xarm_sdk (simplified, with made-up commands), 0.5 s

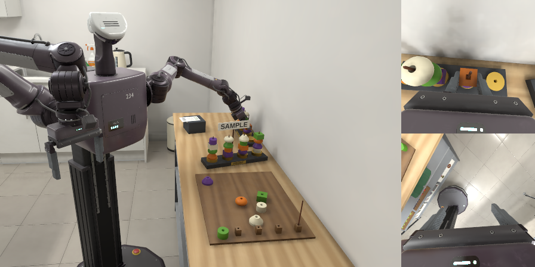R 332 -293 318, 0 0 -100, 0 -100 0, 110. L 207 819 80, 40 41 -82, 71 -70 0, 37. Base. Camera 994 -640 702, -57 73 -38, 78 62 3
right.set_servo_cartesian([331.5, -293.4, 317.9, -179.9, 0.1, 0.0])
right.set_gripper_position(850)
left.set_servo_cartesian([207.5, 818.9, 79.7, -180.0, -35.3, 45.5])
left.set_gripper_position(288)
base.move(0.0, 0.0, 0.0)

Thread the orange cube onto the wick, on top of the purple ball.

right.set_servo_cartesian([331.7, -292.7, 318.1, -179.9, 0.1, 0.0])
left.set_servo_cartesian([207.5, 819.4, 78.4, -180.0, -35.1, 45.4])
left.set_gripper_position(427)
base.move(-0.1, 0.1, 0.0)
